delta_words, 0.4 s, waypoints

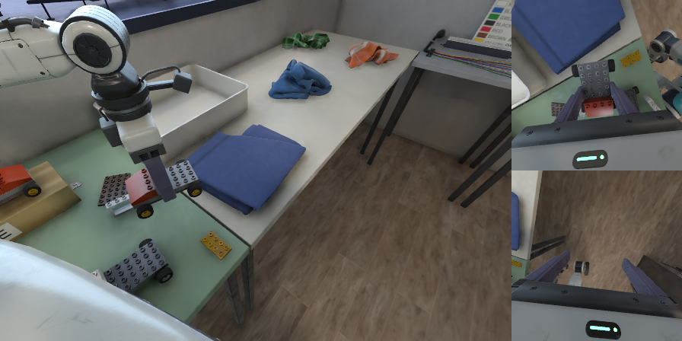R 443 156 206, 0 100 0, 90 0 -44, 128. L -186 347 297, 0 100 1, 51 1 -86, 62. Base. Head 24 47. Camera 464, 0 73 69, 100 0 0

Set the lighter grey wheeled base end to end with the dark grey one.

R right 0 L right 10 near 6 cw 3 close 11 B500500500
